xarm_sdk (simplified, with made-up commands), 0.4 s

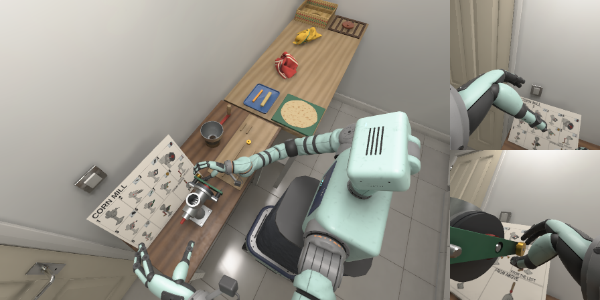R 525 151 172, 50 76 -42, 64 0 77, 39, tips 13 14 105, 18 65 105, 4 65 105. L 370 419 515, 61 -61 -50, -77 -60 -22, 81, tips 13 10 103, 18 -89 104, 3 -89 105. Base. Camera 244 391 982, 27 -43 -86, -85 -53 0
right.set_servo_cartesian([525.1, 151.0, 172.3, 118.6, -29.2, 132.0])
right.set_gripper_position(407)
right.move_thumb(12.8, 13.6, 104.5)
right.move_index(17.8, 65.1, 105.1)
right.move_middle(3.5, 64.7, 104.9)
left.set_servo_cartesian([369.8, 418.8, 515.2, -156.3, -56.9, -72.6])
left.set_gripper_position(850)
left.move_thumb(12.7, 10.3, 103.3)
left.move_index(17.8, -89.0, 104.3)
left.move_middle(3.4, -89.5, 105.3)
base.move(0.0, 0.0, 0.0)

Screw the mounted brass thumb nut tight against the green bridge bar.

right.set_servo_cartesian([525.4, 150.9, 172.5, 118.6, -29.2, 132.0])
right.set_gripper_position(296)
right.move_thumb(12.8, 19.6, 104.5)
right.move_index(17.8, 58.9, 105.1)
right.move_middle(3.5, 59.0, 104.9)
left.set_servo_cartesian([369.6, 418.5, 515.4, -156.3, -56.9, -72.6])
base.move(0.0, 0.1, 0.0)
